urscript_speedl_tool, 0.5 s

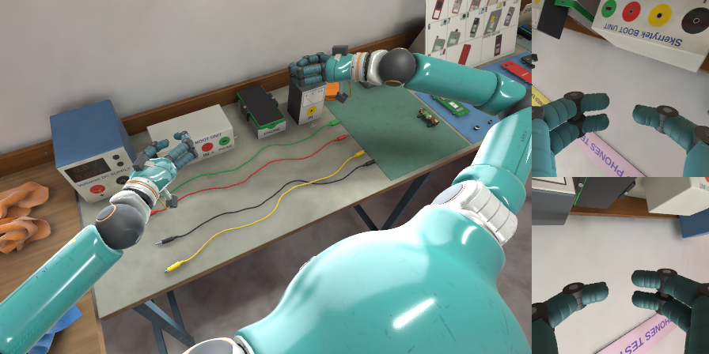R 69 465 656, -85 30 43, -48 -14 -86, 21, tips 0 -20 129, 12 18 130, -12 18 130. L -193 500 452, 16 19 97, -94 34 9, 21, tips 0 20 129, 12 -18 130, -12 -18 130. Base. Camera 1531, 0 82 58, 100 0 0

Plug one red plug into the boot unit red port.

speedl(in_tool([0.094, 0.013, -0.043, 0.41, 0.71, 1.25]), a=5) # right
rq_move(211) # right
set_thumb([0.000, 0.000, 0.000]) # right
set_index([0.000, 0.000, 0.000]) # right
set_middle([0.000, 0.000, 0.000]) # right
speedl(in_tool([0.048, 0.080, -0.048, -0.81, 0.54, -1.19]), a=5) # left
rq_move(211) # left
set_thumb([0.000, 0.000, 0.000]) # left
set_index([0.000, 0.000, 0.000]) # left
set_middle([0.000, 0.000, 0.000]) # left
set_base([0.000, 0.000, 0.000])
